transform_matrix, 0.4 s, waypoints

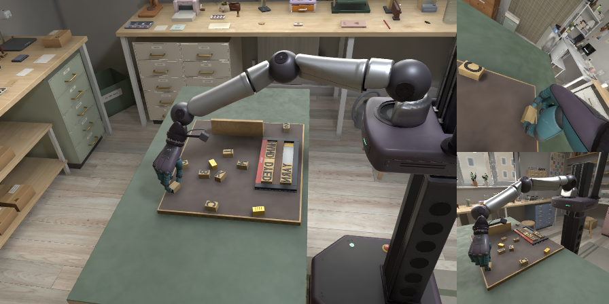R 740 122 42, 0 0 -100, 38 93 0, 17, tips 15 25 124, 15 71 125, 6 44 72, -10 40 63, -21 39 57. Base. Camera 336 1000 901, 18 -77 -62, -98 -18 -7
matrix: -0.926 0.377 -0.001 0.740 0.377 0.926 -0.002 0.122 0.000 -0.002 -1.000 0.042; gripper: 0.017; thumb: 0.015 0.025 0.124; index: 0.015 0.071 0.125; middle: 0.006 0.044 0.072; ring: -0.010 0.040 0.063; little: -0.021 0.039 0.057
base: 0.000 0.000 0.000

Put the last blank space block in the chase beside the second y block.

matrix: -0.923 0.384 -0.002 0.740 0.384 0.923 0.003 0.122 0.003 0.002 -1.000 0.055; gripper: 0.003; thumb: 0.016 0.039 0.121; index: 0.017 0.056 0.122; middle: 0.007 0.044 0.067; ring: -0.010 0.040 0.059; little: -0.021 0.039 0.054
